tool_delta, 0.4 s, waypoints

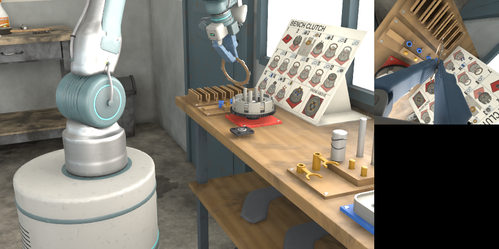R 142 283 1529, 26 92 29, 63 -39 67, 2. Base. Camera 437, -1 31 95, 100 3 0

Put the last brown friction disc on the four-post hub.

R444474487465523464498
